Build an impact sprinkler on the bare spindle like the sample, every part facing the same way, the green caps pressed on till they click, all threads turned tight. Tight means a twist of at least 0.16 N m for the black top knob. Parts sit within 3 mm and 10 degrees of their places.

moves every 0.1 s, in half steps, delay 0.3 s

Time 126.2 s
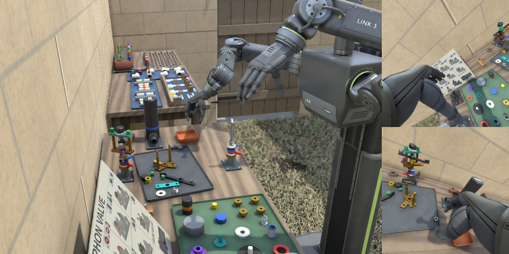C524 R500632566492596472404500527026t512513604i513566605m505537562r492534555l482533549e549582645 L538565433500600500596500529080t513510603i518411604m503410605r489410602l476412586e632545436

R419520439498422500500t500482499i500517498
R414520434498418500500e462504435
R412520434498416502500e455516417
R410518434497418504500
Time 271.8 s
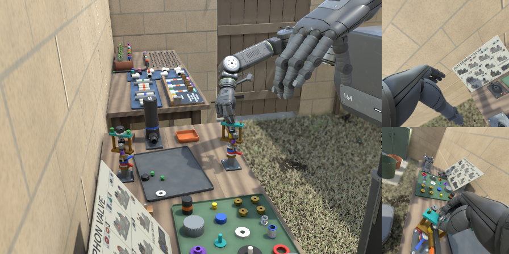C524 R533623537515598485461492408011t512526604i520547605m505552605r491534555l482533550e598565598 L539535357500600500596500529080t513510603i518411604m503410605r489410602l476412586e632515358

Rt501510498i498497498m500495499l501500498
R502500500t501509497i499496498m500495498r500500497
Rt501510497i499495498m500494498l501500498
Rt501511496r500500498l500500498
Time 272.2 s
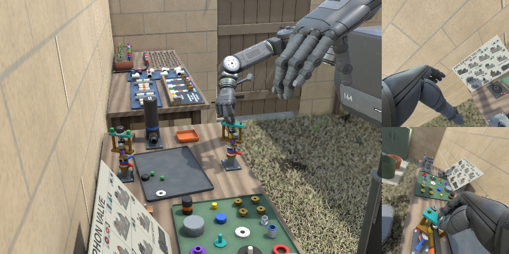C524 R533623536515598485461492408007t513529604i520545605m505551605r491534555l482533550e598565598 L539535356500600500596500529080t513510603i518411604m503410605r489410602l476412586e632515358

Rr500500498
Rt501512496i499494498m499493497r500500498l500500498
Rt501514495m499492497r500500498
Ri498493497m499491496r500500498l500501498
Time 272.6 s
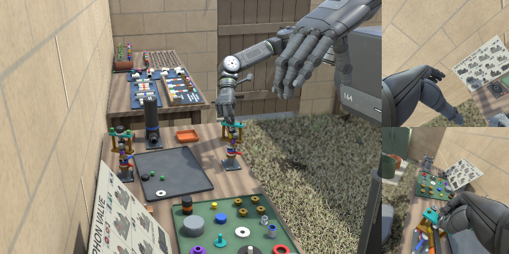C524 R533623536515598485461492408006t513529604i520545605m506552605r492534552l482533547e598565598 L539534357500600500596500529080t513510603i518411604m503410605r489410602l476412586e632515358

Rr500501498
Rt501512496i498496498m500493497r500500499l500500499
Rt500503498i500504500m500498498r500500502l501499502
Rt500493500i501512501m500505500r500500503l501499505
